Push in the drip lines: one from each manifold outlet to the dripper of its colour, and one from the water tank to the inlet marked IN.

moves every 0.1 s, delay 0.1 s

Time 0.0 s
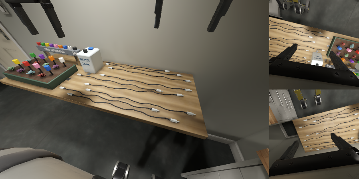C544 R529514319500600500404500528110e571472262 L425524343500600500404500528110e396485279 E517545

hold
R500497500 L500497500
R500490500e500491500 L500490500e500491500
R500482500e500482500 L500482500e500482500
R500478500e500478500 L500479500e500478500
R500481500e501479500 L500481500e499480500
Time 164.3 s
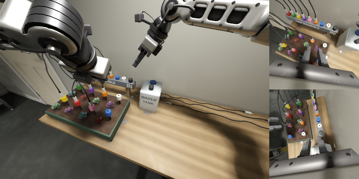C540 R503546349453587516531499595024e587507297 L466550326493584554596521481024e399501284 E500540

R522499482497499492500 L496496496491517504500e489503491
R522498482497499492500 L496496496491517504500e491502492
R523498482497499492500 L496496496491517504500e492503494
R523498481497499491500 L496496495491517504500e494503496
R522498481497499491500 L495496495491517504500
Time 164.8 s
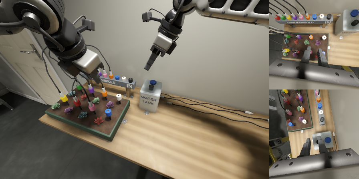C540 R515545339466593511529499596024e593503292 L464548323502592540583521448024e394503280 E500540

R522498482497499492500 L495496495491517504500
R522498482497499492500 L495496495490517504500
R523498482497499491500e508491489 L496495496491517504500
R523497482498499491500 L495495495491517504500
R523497481498499492500 L495496495491517504500
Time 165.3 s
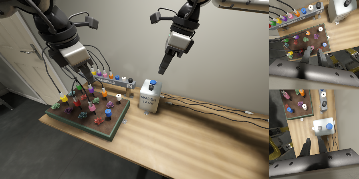C540 R526544331479598507527499596024e597501288 L461546321505597525564516424024e393505280 E500540

R522498481497499492500 L495495495491516504500
R522498482497500491500 L495495495491516504500
R522497483497500492500 L494495495491516504500
R521497484497499493500 L495496495492516503500
R517498486498499494500 L496496496493513502500
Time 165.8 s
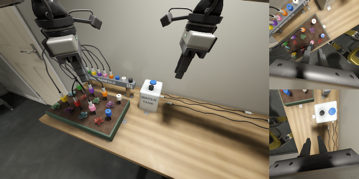C540 R539542320495600502526500597024e603498282 L458543318503600505534504406024e395505282 E500540

R511499491498500495500 L497498498495508502500
R506499495499500497500 L498499499498504502500
L499500500499502501500
hold
L500500500
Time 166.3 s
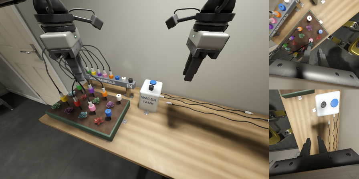C540 R542541318499600501526500597024e604498280 L457542317501600500526500403024e396505283 E500540

hold
B500500498
B501500490
B502500478
R501500500 B503500465
B503500453
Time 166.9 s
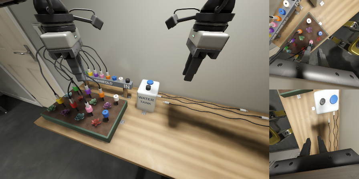C540 R542541318499600500526500597024e604498280 L457542317501600500526500403024e396505283 E500540

L501500500 B504500443
R501500499 B505500435
L501500501 B505499429
B505499425
R501500500 B506500423
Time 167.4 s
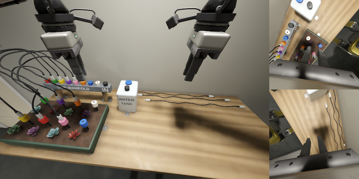C540 R543541317499600500526500597024e604498280 L458542317501600500526500403024e396505283 E500540

B506500422
B506500424
B505499428
B505499434
B504500442
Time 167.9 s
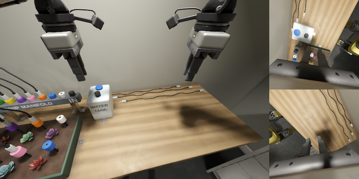C540 R543541317499600501526500597024e604498280 L458542317501600500526500403024e396505283 E500540

B503500452
R499500500 B503500463
R499500500 B502500474
L499500500 B501500486
R498500500 L498500499
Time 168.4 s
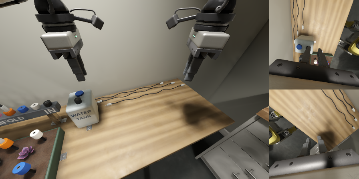C540 R543542318499600500526500597024e604498280 L458542317501600500526500403024e396505283 E500540

hold
hold
hold
hold
R503503505500498499503 L500503502500500501496
R507507511501496497500 L500507504499500503500
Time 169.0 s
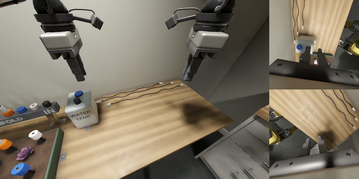C540 R542542318499600501525500597024e604498281 L457542317501600500526500403023e396505283 E500540

R514514521501493494500 L501514508498499506500
R519519530501490491500 L502519511497499508500
R523524537502488489500 L502524514497499510500
R526526541503487488500 L502526515497499511500e521498515
R527527542503486488500 L502527516497499512500e524494514
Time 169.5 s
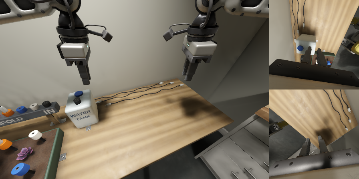C540 R552551332513599504508495600027e600503286 L458551323487599495527499404020e404506290 E500540

R527527543503485488500 L502526516497499512500e525498515
R527527543502485487500 L501526516497498511500e526504517
R527526544503485487500 L501527516496498511500e528503516
R526526544503485488500 L502527515496499511500e531501514
R527526544503486488500 L503526515497499511500
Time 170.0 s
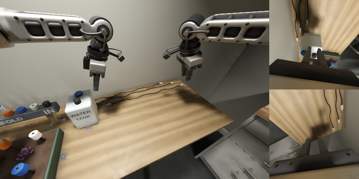C540 R566565355533593514480493598027e594509294 L459566331467593488530499405020e419506299 E500540

R527526543503486488500 L502525516497499511500
R525526543503486488500 L501526516497499511500
R524527542503486489500 L502527514497499511500
R522527539503488490500 L502527513498499510500
R520528535502490492500 L502528513498500508500
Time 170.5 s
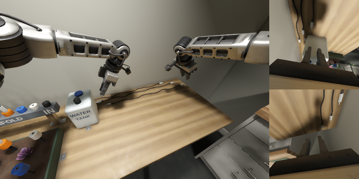C540 R578578375546585526457496590027e588517300 L460578339450585482533499405020e432513305 E500540

R518528532502491493500 L502529512499500506500
R516527529502493494500 L502527510499500505500
R513524525502494495500 L502523509499500504500
R509517518502496497500 L502517506499500503500
R506510511501497498500 L501511504
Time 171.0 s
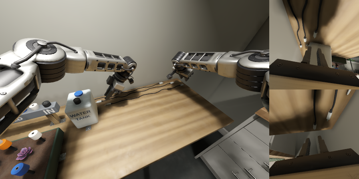C540 R588593392552577536443500582027e577532306 L461593345440577479533500406020e446527308 E500540

R502504505 L500505502500500501500
R500502502
hold
hold
R500503500501501500500 L500503500
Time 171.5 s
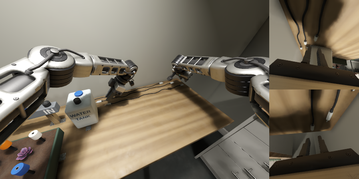C540 R589595395553577537442501581027e576534306 L461596346439576478533500406020e448528308 E500540

R500507500501502500500 L500507500
R500514500500504500500 L500514500
R500519500500505500500 L499518500
R499520500500504500500 L499519500500501500500
R500517500 L500517500
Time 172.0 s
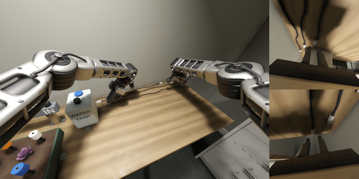C540 R589601395554576535446500584027e571538307 L461601345439576478533500406020e448531309 E500540

R500513500501501500500 L501514499
R501510500 L500510500
R500507501 L500506501
R499504501 L500504500
R499502500
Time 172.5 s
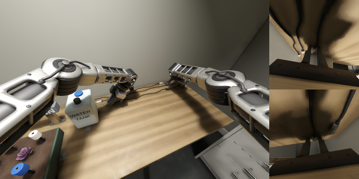C540 R589607395555576534448499585027e566545307 L461607346439576479533500405020e450536308 E500540

hold
hold
R500501500499500501473 L500501500500500500480
hold
R500501500500500500500
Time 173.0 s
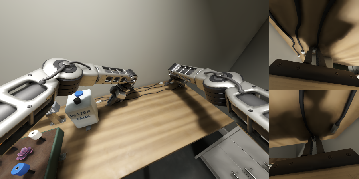C540 R589608395555577534448500585012e566545307 L461608346439576479533500405012e450536309 E500540

hold
R500501500
hold
hold
R499498500 L500497500
R498493499 L502492501
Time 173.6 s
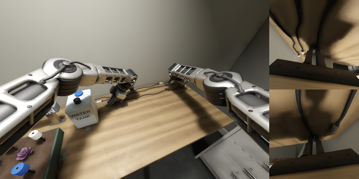C540 R589607395555576534448500585012e566545307 L461607345439576479532500405012e450536308 E500540

R497483498 L504484502
R496476496500501501500 L505477501500500499500
R493472493500502503500 L505472499501500497500
R490471488499503506500 L503471498502500494500
R488472482498505510500 L501472494503500491500
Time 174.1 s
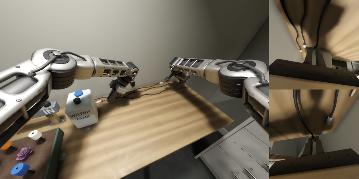C540 R587597392553578533450498586012e573536307 L463597346441578480532500405012e448530308 E500540

R487474477498507513500e525472491 L498474491503500488500
R486475474498508515500e525474490 L497475489504500486500
R485475472497509516500e525477487 L496475489505501484500e459474489
R483476471497510517500 L497475488505501484500
R481476470497510517500 L497475488504500484500
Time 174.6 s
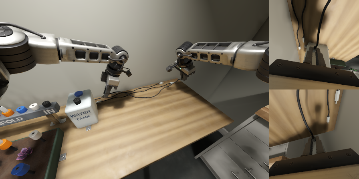C540 R578582378533592523465489593012e589520300 L461582340465593489531500405012e425514303 E500540

R479476468497509517500 L498476487504500485500
R478477465497509517500 L499476487504501485500
R477477463497509517500 L500476487504501485500
R476477463497509517500 L500477487504501484500
R475476464497509517500 L500477487505500484500
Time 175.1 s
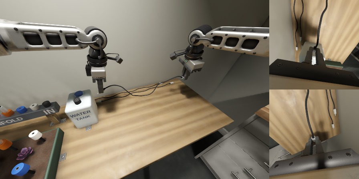C540 R566569359507599515485486598011e602515290 L461569333493600497530499404012e406509293 E500540

R474476464497510517500 L500476487505500484500
R474476463497510517500 L500475486504501485500
R475476463497509518500e519496478 L500476486504501485500
R475476464497509518500 L501475487504501484500
R475475464497509517500 L500475487504501484500
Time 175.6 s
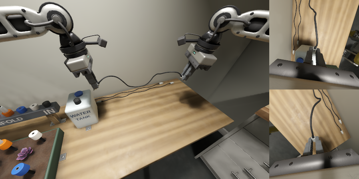C540 R553556339478597512506489599011e612513279 L461556326522597505528499404012e391511281 E500540

R475475465498509517500 L500475487505501484500
R475475465498509517500 L500475487505500485500
R477476467497508516500 L500476487504500486500
R480479472497507514500 L500479489503501488500
R486485480498505510500 L500485493502501491500
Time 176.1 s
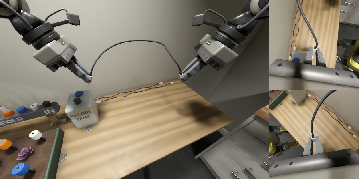C540 R541544321454588513523498597011e619515269 L461543319546588513527500404012e381515269 E500540

R492491488499503506500 L500491496501500494500
R496496495 L500497498501500497500
hold
L500500500
hold
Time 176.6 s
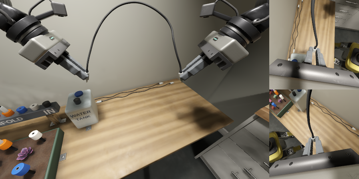C540 R538541318449585514526500597011e620515267 L461541318551585514527500404012e380516266 E500540

hold
hold
hold
hold
hold
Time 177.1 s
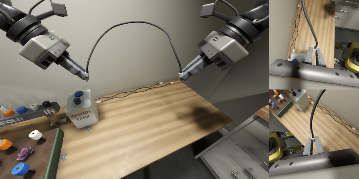C540 R538541318449585514526500597011e620515267 L461541318551585514527500404012e380516266 E500540

hold
B500500501
B500500506
B499500515
B499500525
